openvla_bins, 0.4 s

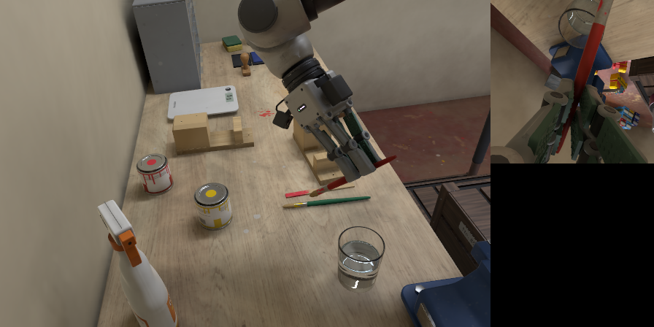R 175 1 584, 53 84 -5, 69 -40 60, 10. Camera 608, -9 -78 -62

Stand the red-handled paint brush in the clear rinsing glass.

123 136 108 115 185 125 0
